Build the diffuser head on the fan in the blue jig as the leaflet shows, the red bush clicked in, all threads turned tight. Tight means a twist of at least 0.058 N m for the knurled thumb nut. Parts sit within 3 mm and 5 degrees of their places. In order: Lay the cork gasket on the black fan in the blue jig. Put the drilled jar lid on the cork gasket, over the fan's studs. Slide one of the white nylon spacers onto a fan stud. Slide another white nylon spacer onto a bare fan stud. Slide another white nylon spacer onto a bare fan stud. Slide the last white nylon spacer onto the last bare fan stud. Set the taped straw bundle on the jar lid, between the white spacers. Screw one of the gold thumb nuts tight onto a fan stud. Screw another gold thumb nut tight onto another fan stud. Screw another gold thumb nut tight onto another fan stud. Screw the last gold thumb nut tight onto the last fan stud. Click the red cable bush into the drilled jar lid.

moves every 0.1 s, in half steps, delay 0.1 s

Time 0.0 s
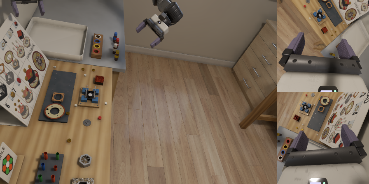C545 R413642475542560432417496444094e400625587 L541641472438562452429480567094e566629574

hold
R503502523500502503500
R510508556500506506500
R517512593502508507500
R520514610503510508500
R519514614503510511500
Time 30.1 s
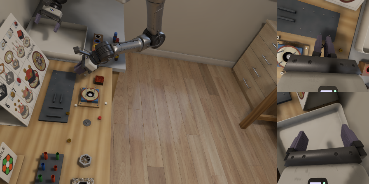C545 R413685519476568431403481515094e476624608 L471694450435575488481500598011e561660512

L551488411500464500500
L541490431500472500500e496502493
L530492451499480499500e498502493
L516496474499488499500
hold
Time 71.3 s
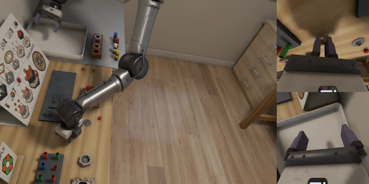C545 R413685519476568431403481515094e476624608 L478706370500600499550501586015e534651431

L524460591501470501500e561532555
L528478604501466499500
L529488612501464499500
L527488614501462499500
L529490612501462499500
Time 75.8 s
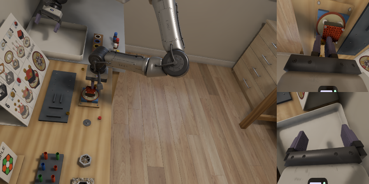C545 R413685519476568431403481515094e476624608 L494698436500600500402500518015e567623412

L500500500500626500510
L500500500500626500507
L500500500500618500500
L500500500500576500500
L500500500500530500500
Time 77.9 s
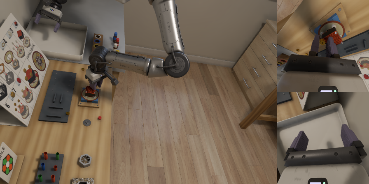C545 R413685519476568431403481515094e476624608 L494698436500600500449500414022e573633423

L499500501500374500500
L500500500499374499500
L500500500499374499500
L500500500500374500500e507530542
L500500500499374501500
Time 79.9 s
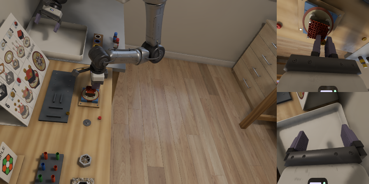C545 R413685519476568431403480515094e476624608 L494698436500600501489499599015e561664481

L501500499500622500500e557470402
L500500500500628500496
L499500499500628500505
L499500499500628500500
L499500499500628500500e523458412
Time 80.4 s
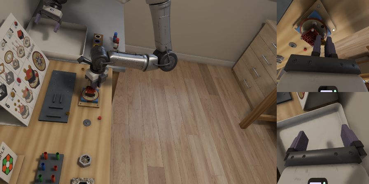C545 R413685519476568431403481515094e476624608 L494698436500600500583500556014e572656458

L499500499500626500500
L500500497500628500500
L499500499500628500500
L499500499500628500500
L499500499500626500500
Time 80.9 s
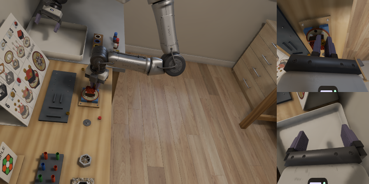C545 R414685519476568431403481515094e476624608 L494698436500600500586499450014e575646440

L499500499500628500500
L499500499500628500500
L499500499500628500500
L499500499500626500500e487462449
L497500500500626500500
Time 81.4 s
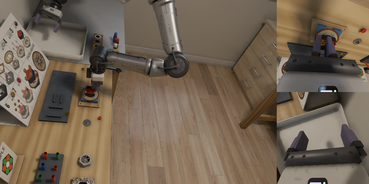C545 R414685519476568431403481515094e476624608 L494698436500600500492500400014e574636427

L497500500500626500500
L497500500501626501500
L497500500501626501500
L497500500500626500500
L499500501500626500500
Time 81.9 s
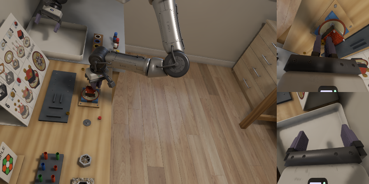C545 R414685519476568431403481515094e476624608 L494698436500600500407500463014e570628417

L499500501500626500500
L500500500501626501500
L500500500501626501500
L500500500500626500510
L500500500500626500507e469462465
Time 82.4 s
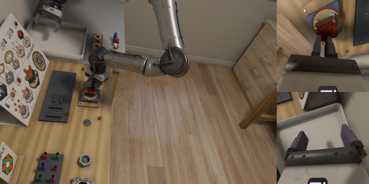C545 R413685519476568431403481515094e476624608 L494698436500600500426500567014e564620409

L500500500500618500500
L499500499500578500500
L500500500
hold
hold
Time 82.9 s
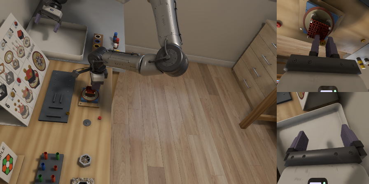C545 R413685519476568431403481515094e476624608 L494698436500600500474500597021e560615405

hold
hold
L500500500500450500500
L500500500500402500500
L501500501500376500500
L500500500500374500500
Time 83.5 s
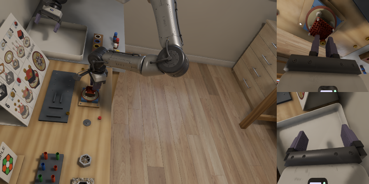C545 R413685519476568431403481515094e476624608 L494698436500600500435500576021e564620409

L500500500500374500500
L500500500500374500500
L500500500500374500500
L500500500499374499500
L500500500499374499500
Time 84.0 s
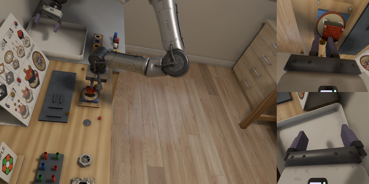C545 R413685519476568431403481515094e476624608 L494698436500600501403500475021e570628417

L499500501499374501500
L499500501499374501500
L500500500500374500500
L500500500500374500500e511528535
L500502500500374500500
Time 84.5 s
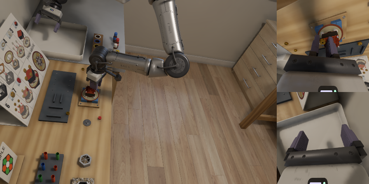C545 R413685519476568431403481515094e476624608 L494698436500600500480500402021e574636427

L500500500500374500500
L500500500500374500500
L500500500500374500500
L500502500500374500500
L499500501500374500500
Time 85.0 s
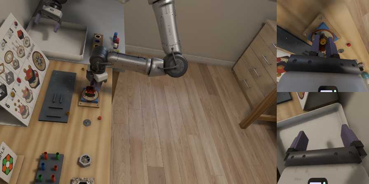C545 R413685519476568431403481515094e476624607 L494698436500600500579500439021e575645440

L499500501500376500500
L500500500500376500500e493536562
L500502500499374499500
L500500500499374499500
L499500501500374500500
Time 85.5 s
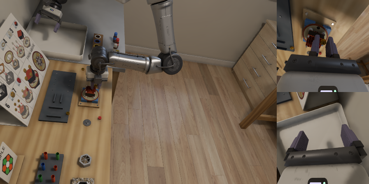C545 R413685519476568431403481515094e476624607 L494698436500600500589500545021e572655457

L500500500500374500500e471534586
L500500500500374500496
L500500500499376499500
L499502501499384499496e447528588
L499500501499424499496
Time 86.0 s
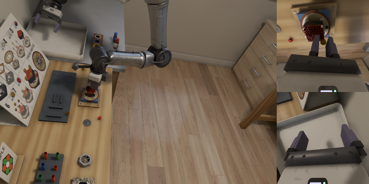C545 R413685519476568431403481515094e476624607 L494698436500600501499499600017e561664480

L500500500500478500496
L500498497499546501500
L500500497499596501496e549478422
L500500497500622500496
L501500499500626500500
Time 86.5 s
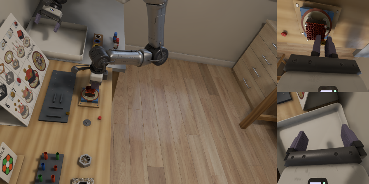C545 R413685519476568431403481515094e476624608 L494698436500600500520500598015e567661471

L500500500500626500496e537462406
L500500500500626500505
L499498499500628500500
L499500499501628501500
L500500500501626501500
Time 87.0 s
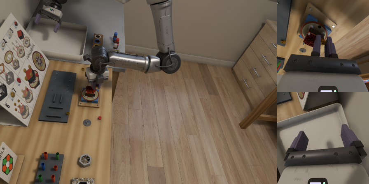C545 R413685519476568431403481515094e476624608 L494698436500600499597500525015e574651449

L500500500500626500500
L499500499500626500500e498460432
L499500499500626500500
L499500499500626500500
L499500499500626500500
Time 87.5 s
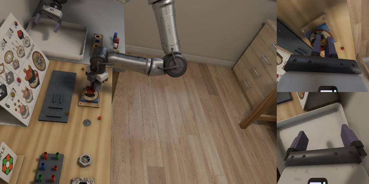C545 R413685519476568431403481515094e476624608 L494698436500600500565500424015e575641434

L500498500500626500500
L500498500500626500500
L500500500500626500500
L499500499500626500500
L499500499500626500500
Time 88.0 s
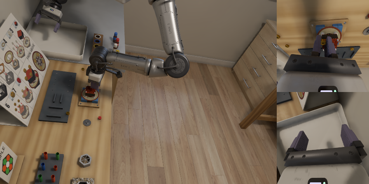C545 R413685519476568431403481515094e476624608 L494698436500600500460500408014e572633423

L499500499500626500500e481464459
L500500500500626500500
L500498500500626500500
L500500500500626500500
L499500499500626500500
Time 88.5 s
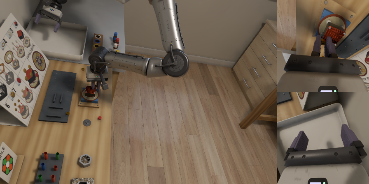C545 R413685519476568431403481515094e476624608 L494698436500600500400500496014e568625413

L499500499500626500500
L499500499500626500510
L499500499500626500507
L499500499500618500500
L499500499500576500500
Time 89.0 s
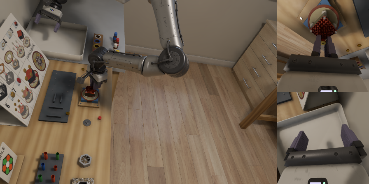C545 R413685519476568431403481515094e476624608 L494698436500600500452500588014e561617406

L499500499500530500500
L501500501
hold
hold
hold
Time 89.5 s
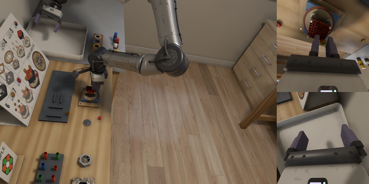C545 R413685519476568431403481515094e476624608 L494698436501600500474500596021e560615405

L499500501500450500500
L499500501499402501500
L501500501500376500500
L501500501500374500500
L501500499500374500500
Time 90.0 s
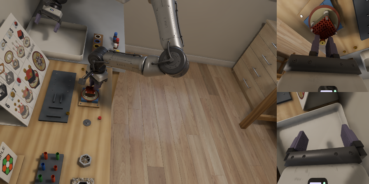C545 R413685519476568431403481515094e476624608 L494698436500600500414500550021e565622410

L500502500499374501500
L500500500500374500500e519528529
L500500500500374500500
L499500499500374500500
L500502500500374500500
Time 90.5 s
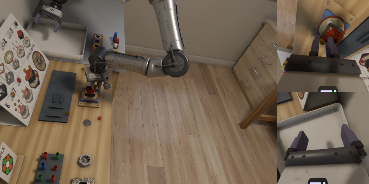C545 R413685519476568431403481515094e476624607 L494698436500600500417500445021e571629419

L499500501500374500500
L500500500500374500500
L500500500500374500500
L500500500499374499500
L499500501499374499500e507532539
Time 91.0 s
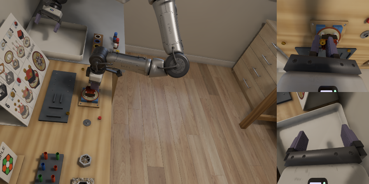C545 R413685519476568431403481515094e476624607 L494698436500600500513500401021e574638429

L499500501500374500500
L500500500500374500500
L500500500500374500500
L500502500500374500500
L500500500500374500500
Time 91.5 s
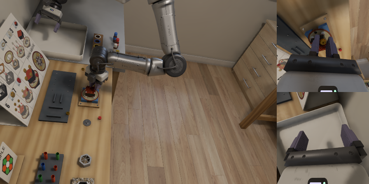C545 R413685519476568431403480515094e476624608 L494698436500600500595500469021e575647442

L501500501499374499500e495536564
L499500501499374499500
L500500500499374501500
L500500500499374501500
L500500500500374500500e471538586
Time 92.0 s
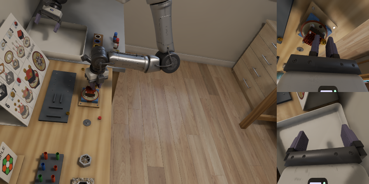C545 R413685519476568431403481515094e476624607 L494698436500600500570500572021e572657461

L499500501500376500496
L497500500500376500500
L499502501499382499496e447526588
L499502501499424499500
L501500499499478499500
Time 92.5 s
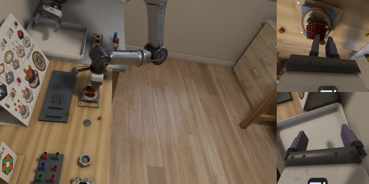C545 R413685519475568431403480515094e476624607 L494698437500600500478500598017e561664482

L503498497500544500496
L499498499500596500500e545480424
L499498499500622500496
L500500497500626500500
L500500500501628501496e539460407
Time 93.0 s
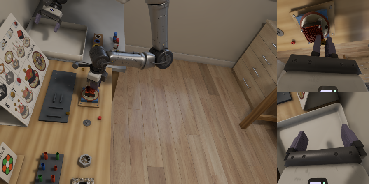C545 R413685519476568431403481515094e476624608 L494698436501600500551500586015e569659466

L500500500501626501505
L500500500501626501500
L497500500500626500500
L499500499500626500500
L499498499500626500500e505458428
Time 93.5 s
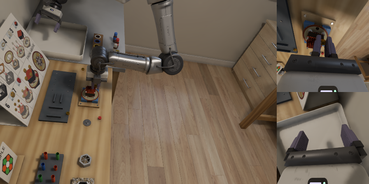C545 R413685519476568431403481515094e476624608 L494698436500600500600500492014e575649446

L500500500500626500500
L500500500500626500500
L500500500500626500500
L499500499500626500500
L499500499500626500500
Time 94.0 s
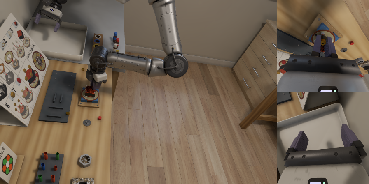C545 R413685519476568431403481515094e476624608 L494698436500600500536500407014e575639431

L499498499500626500500
L500498500500626500500
L500500500500626500500
L500500500500626500500
L499500499500626500500e481466459
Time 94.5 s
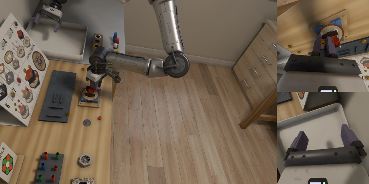C545 R413685519476568431403481515094e476624608 L494698436500600500432500427014e572631421

L499498499500626500500
L499498499500626500500
L500500500500626500500
L500500500499626501500
L500500500500626500500
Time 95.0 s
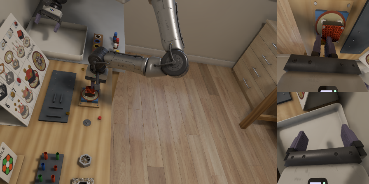C545 R413685519476568431403481515094e476624608 L494698436500600500404500529014e566623412

L500498500500626500510
L497498500500626500507
L500500500500618500500
L500500500500576500500
L500500500500530500500
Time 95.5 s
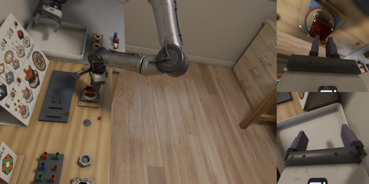C545 R413685519476568431403480515094e476624608 L494698436500600500472500596021e560616405

hold
hold
hold
hold
L500500500500450500500
L500500500500400500500
